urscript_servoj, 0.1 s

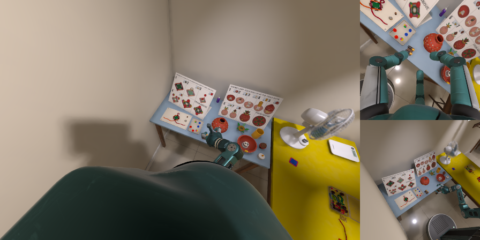R joints 18 2 107 57 -98 50, 500 21 1013, 66 21 -72, 33 -94 2, 53, tips 0 -38 153, 29 17 153, -29 17 153. Torso joints 835. Base. Camera 91 34 1716, 48 27 -84, 48 -87 0
servoj([0.3165, 0.0316, 1.8644, 0.9861, -1.7100, 0.8653])
rq_move(164)
set_thumb([0.000, -0.038, 0.153])
set_index([0.029, 0.017, 0.153])
set_middle([-0.029, 0.017, 0.153])
set_torso([0.835])
set_base([0.000, 0.000, 0.0000])

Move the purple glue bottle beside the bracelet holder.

servoj([0.3443, 0.0552, 1.9396, 1.1697, -1.6502, 1.0261])
rq_move(192)
set_thumb([0.000, -0.033, 0.151])
set_index([0.022, 0.013, 0.150])
set_middle([-0.022, 0.013, 0.150])
